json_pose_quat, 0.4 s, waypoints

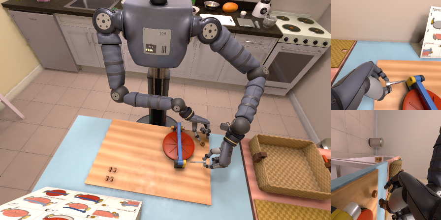R 387 270 52, 71 27 -65, -36 93 1, 18, tips 15 24 124, 15 69 125, 7 43 74, -10 41 66, -21 39 60. L 528 260 78, -1 -64 -77, -98 -15 13, 5, tips 14 -33 124, 16 -60 125, 7 -45 63, -10 -42 56, -22 -42 51. Camera 811 55 770, -64 1 -77, -5 100 5
{"right": {"position": [0.387, 0.270, 0.052], "rotation": [0.412, -0.163, 0.893, 0.078], "gripper": 0.018, "thumb": [0.015, 0.024, 0.124], "index": [0.015, 0.069, 0.125], "middle": [0.007, 0.043, 0.074], "ring": [-0.010, 0.041, 0.066], "little": [-0.021, 0.039, 0.060]}, "left": {"position": [0.528, 0.260, 0.078], "rotation": [0.265, 0.728, -0.597, 0.211], "gripper": 0.005, "thumb": [0.014, -0.033, 0.124], "index": [0.016, -0.060, 0.125], "middle": [0.007, -0.045, 0.063], "ring": [-0.010, -0.042, 0.056], "little": [-0.022, -0.042, 0.051]}}

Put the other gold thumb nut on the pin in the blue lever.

{"right": {"position": [0.387, 0.268, 0.050], "rotation": [0.412, -0.165, 0.893, 0.078], "gripper": 0.017, "little": [-0.021, 0.039, 0.059]}, "left": {"position": [0.527, 0.255, 0.075], "rotation": [0.263, 0.728, -0.598, 0.208], "gripper": 0.000, "thumb": [0.022, -0.073, 0.102], "index": [0.024, -0.022, 0.103], "ring": [-0.010, -0.043, 0.056], "little": [-0.021, -0.041, 0.051]}}
